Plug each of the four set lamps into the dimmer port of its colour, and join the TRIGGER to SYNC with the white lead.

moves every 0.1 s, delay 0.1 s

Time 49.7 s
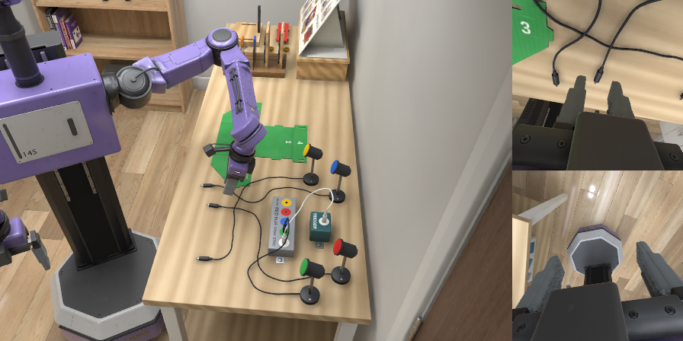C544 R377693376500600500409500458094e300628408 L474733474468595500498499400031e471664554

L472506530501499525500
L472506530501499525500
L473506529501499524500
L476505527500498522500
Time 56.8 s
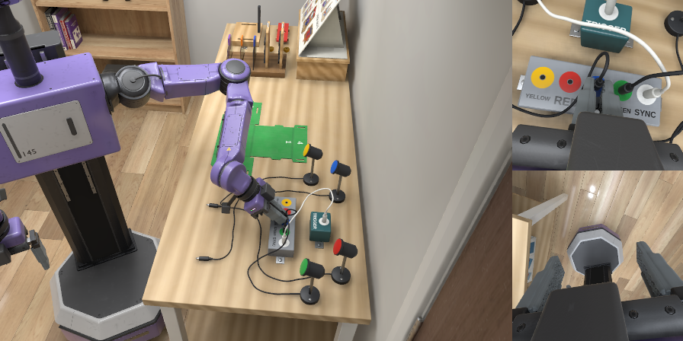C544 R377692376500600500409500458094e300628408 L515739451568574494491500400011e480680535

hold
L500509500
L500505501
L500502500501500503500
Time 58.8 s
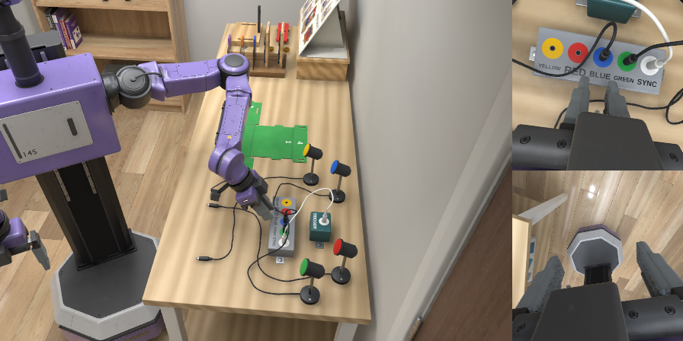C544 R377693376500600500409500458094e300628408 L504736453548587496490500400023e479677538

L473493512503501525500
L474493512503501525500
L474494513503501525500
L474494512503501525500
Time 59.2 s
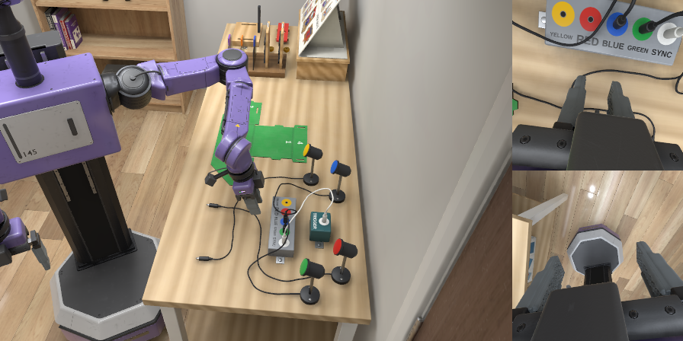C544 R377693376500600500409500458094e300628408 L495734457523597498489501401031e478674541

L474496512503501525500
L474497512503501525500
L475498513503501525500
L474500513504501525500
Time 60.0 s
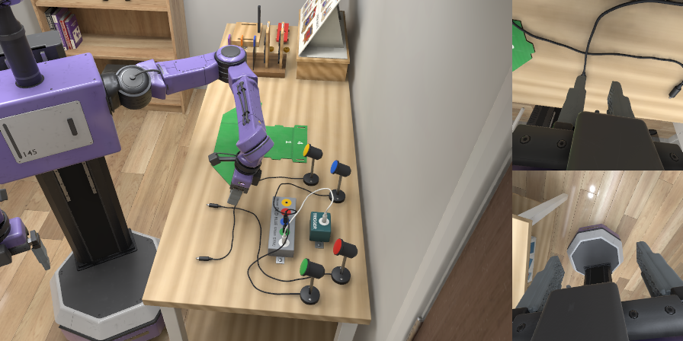C544 R377693376500600500409500458094e300628408 L479733465468595505487501401031e477673543

L475506513504501525500
L475506513504501524500
L476506512504501524500
L477506512504501523500
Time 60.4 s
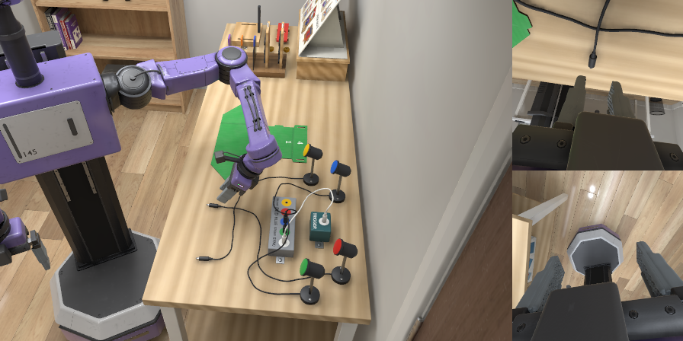C544 R377693376500600500409500458094e300628408 L471735469444582509485500401031e477674543

L481505510503501520500
L485504508502501515500
L491502505501500510500
L495501503501500505500
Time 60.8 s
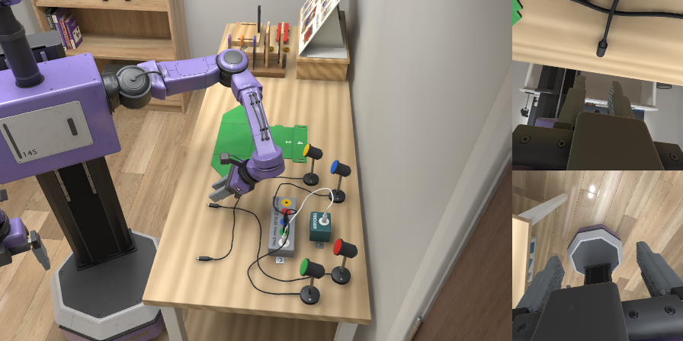C544 R377693376500600500409500458094e300628408 L465736472428568511484500401031e478675542

hold
hold
hold
L500505500
L500510500
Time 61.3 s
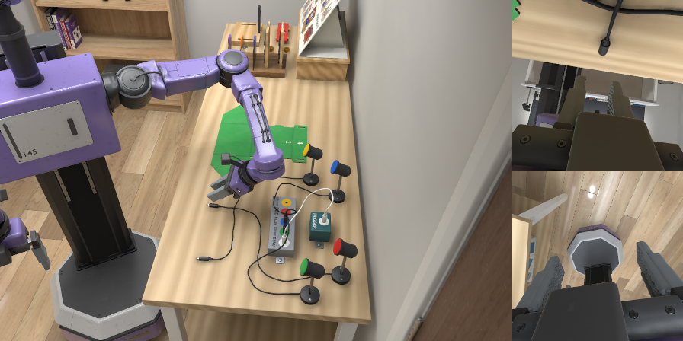C544 R377693376500600500409500458094e300628408 L464737472426566512484500401031e478676541

L500519500
L500526500500499500500
L500527500
L500525500
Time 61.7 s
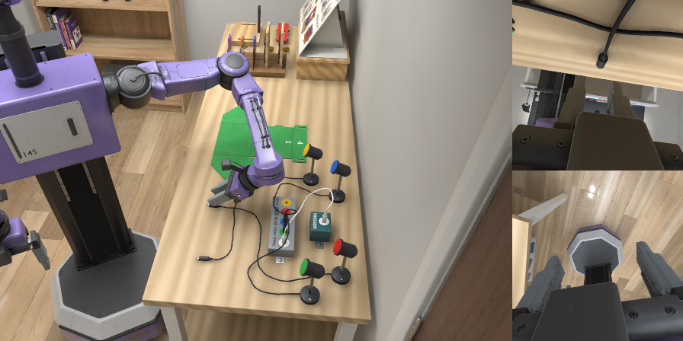C544 R377693376500600500409500458094e300628408 L464743472426566512485500401031e478677540

L500518500
L500513500
hold
hold
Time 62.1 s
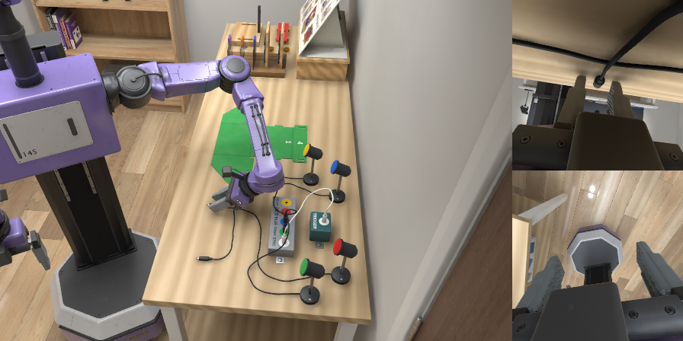C544 R377693376500600500409500458094e300628408 L464749472425566511485500401031e479679538

hold
L500500500500500500470
hold
hold
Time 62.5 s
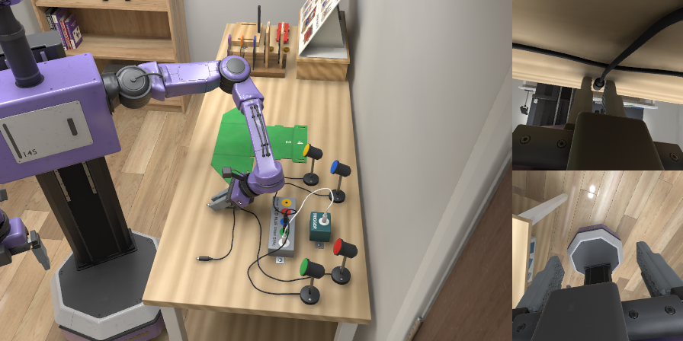C544 R377693376500600500409500458094e300628408 L464749472426566511485500401011e479679538

hold
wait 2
L502494499500500497500
L506487498499500494500
L512477496498499488500
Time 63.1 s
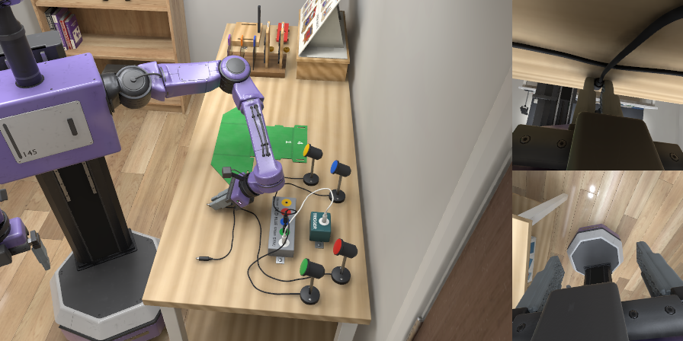C544 R377693376500600500409500458094e300628408 L464748472426567511485500401011e479679538

L516472495497499483500
L520473494497499478500
L522478493497499476500
L523485493497499475500
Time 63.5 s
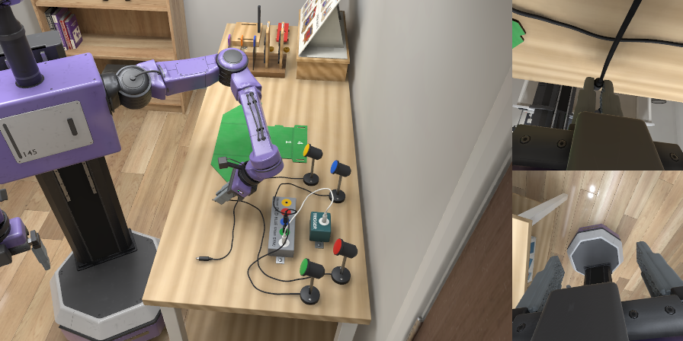C544 R377693376500600500409500458094e300628408 L469740471440580508486500401011e477675542

L523489492497499475500
L524492492497499474500
L523492492497499474500
L524492492497500474500
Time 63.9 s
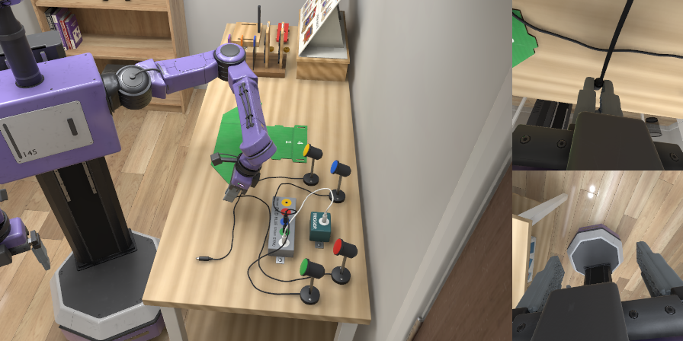C544 R377693376500600500409500458094e300628408 L477737468465593505487501401011e476672545

L524492492496499475500
L524492492496499475500
L524492492496499475500
L524491492497499474500
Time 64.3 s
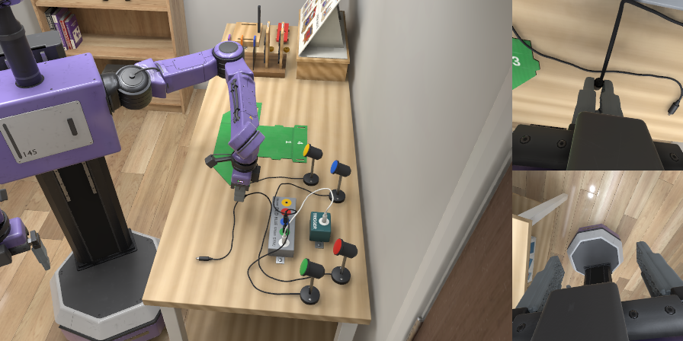C544 R377693376500600500409500458094e300628408 L485734466492600502489501401011e475671547

L525491492497499474500
L526491492497499474500
L527491492497499474500
L529492493497500474500
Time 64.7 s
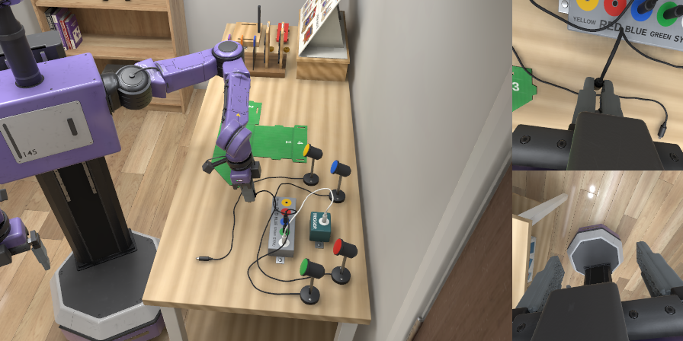C544 R377693376500600500409500458094e300628408 L493731463521598499490501400011e475671547

L531493493497500474500
L535495494497500475500
L539497494497500475500
L541502495497500476500
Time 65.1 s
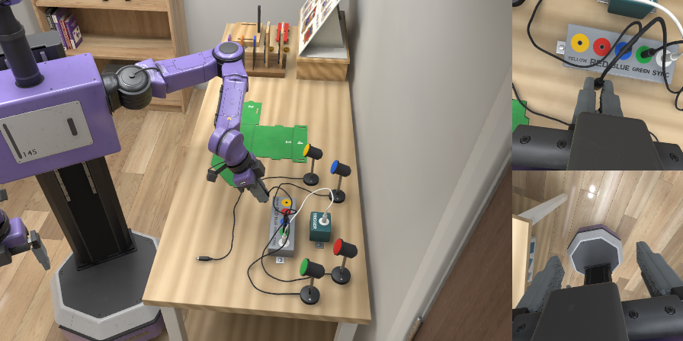C544 R377693376500600500409500458094e300628408 L503729461548588496491501400011e476672547

L539509496497500479500
L528514498498500485500
L517517499
L507513500
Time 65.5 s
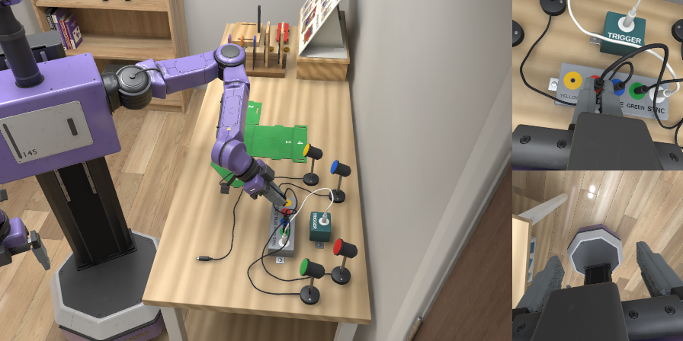C544 R377693376500600500409500458094e300628408 L515732460566575494491500400011e476673545

L502508500
hold
hold
hold
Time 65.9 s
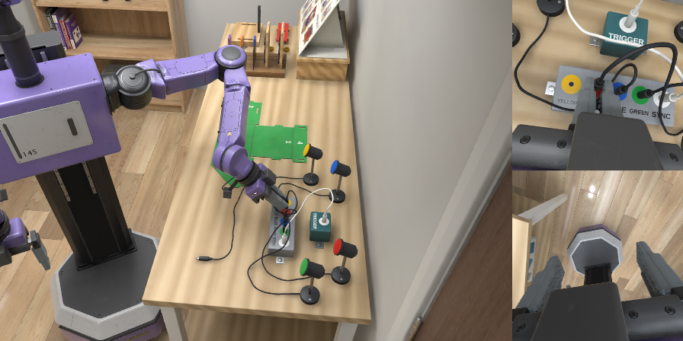C544 R377693376500600500409500458094e300628408 L516735460567574494491500400011e477674545

L500500500500502500500
L500500500500506500500
Re500500500 L500500501500512500500e494489512
L500500501500518500500
L500500501500522500500
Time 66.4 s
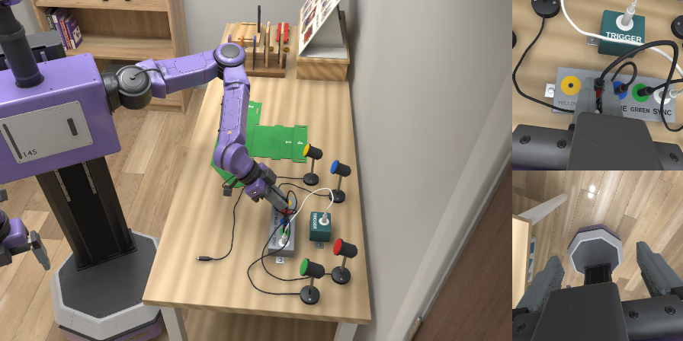C544 R377693376500600500409500458094e300628408 L516735460566574489483500401011e476673546

L500499501500524500500
L500500501500525500500
L500500501500526500500
L501500501499526500500
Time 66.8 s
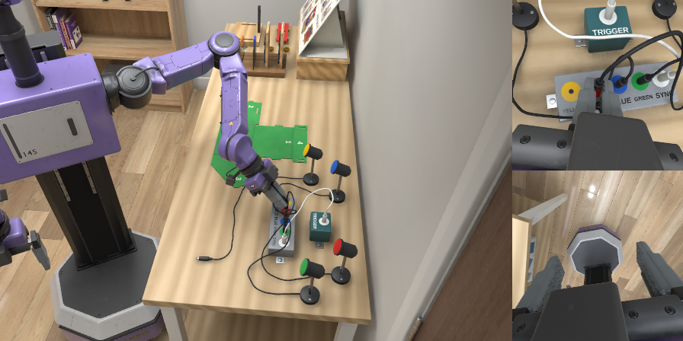C544 R377693376500600500409500458094e300628408 L516735460561574472458500409011e472667553

L501500501499526500500e486483516
L501500501499526500500
L500500501500526500500
L500500500500526500500
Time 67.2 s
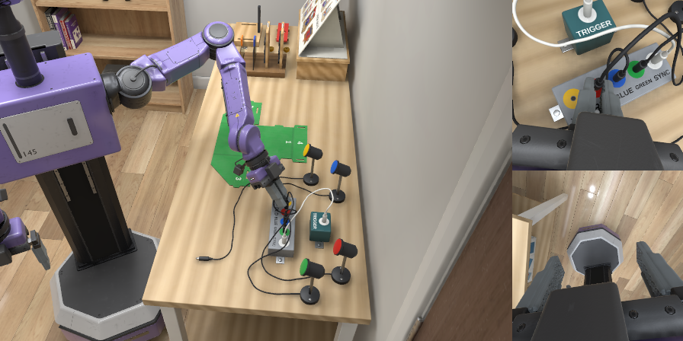C544 R377693376500600500409500458094e300628408 L517735460550574455434500425011e467662559

L500500500500526500500
L500500500500525500500
L501499501500524499500
L502499501500519499500
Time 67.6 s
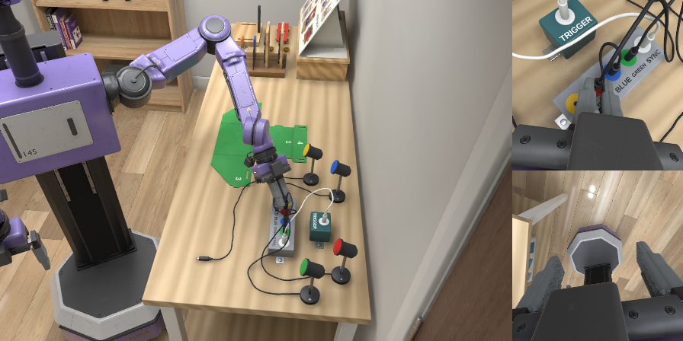C544 R377693376500600500409500458094e300628408 L516735461535574443415500447011e465658560

L501499500499514499500e500499499
L500499499499508500500
L500500500500504500500
hold
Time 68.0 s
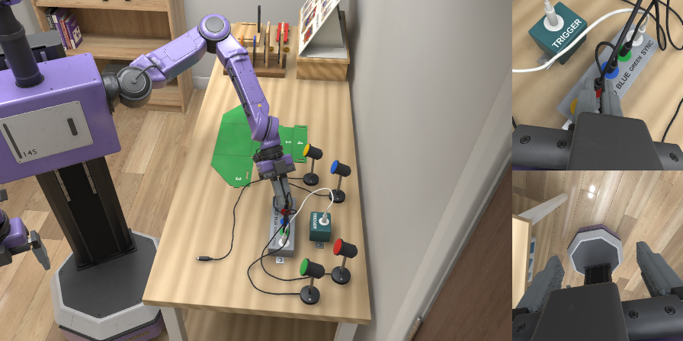C544 R377693376500600500409500458094e300628408 L517735461527574438408500460011e465657560

hold
hold
L499502500501501500500
L499504499
L499505499502501501500
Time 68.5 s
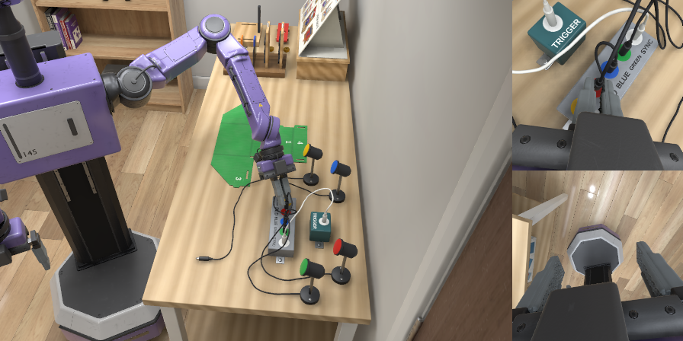C544 R377693376500600500409500458094e300628408 L517735461526574438408500461011e465657560

L500506500
L500506500
L500507500
L499508500
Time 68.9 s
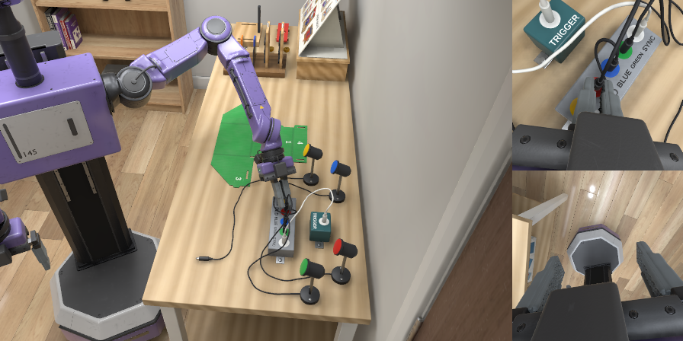C544 R377693376500600500409500458094e300628408 L517737461525575439408500462011e466658559

L499510500
L499512500
L499513500
L499514500502500501500
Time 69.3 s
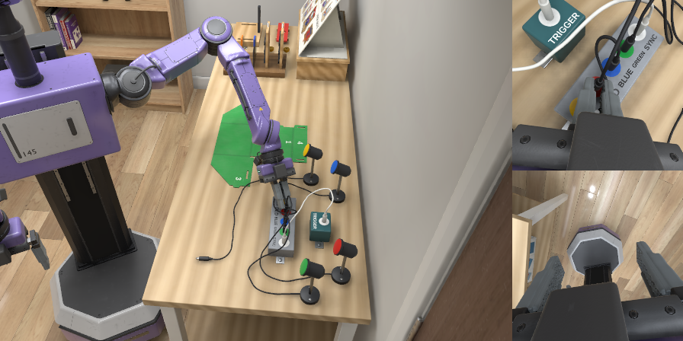C544 R377692376500600500409500458094e300628408 L517739461526574438408501461011e466659559

L499514500
hold
hold
L499508500
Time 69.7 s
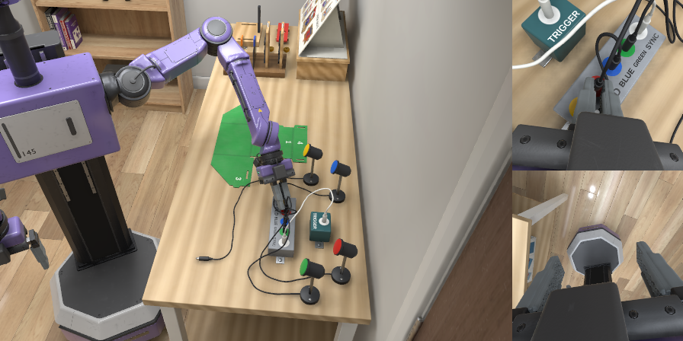C544 R377692376500600500409500458094e300628408 L517740461527574438408501461011e467659558

L499504500502501502500
L499501500
L499499500501500501500
hold
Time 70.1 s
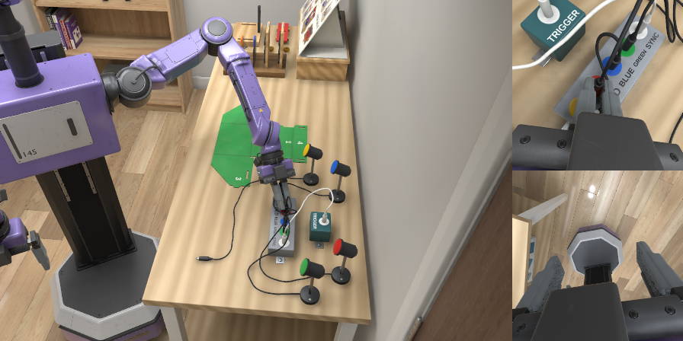C544 R377693376500600500409500458094e300628408 L517740461526575439408500461011e466659559

hold
hold
hold
L499498500500500500512
hold
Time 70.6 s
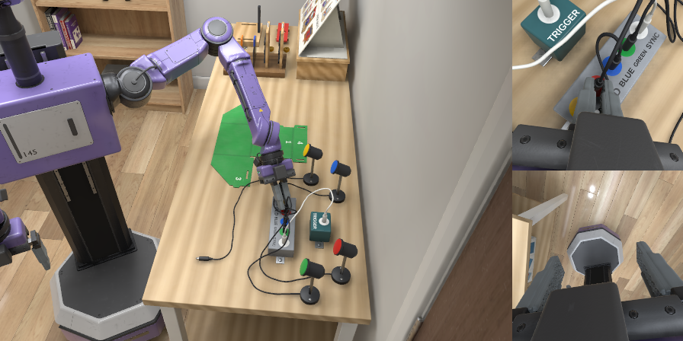C544 R378693376500600500409500458094e300628408 L517740461526575439408500461011e466659559

hold
L500500500
L499500503501500501500
L497498508504500502500
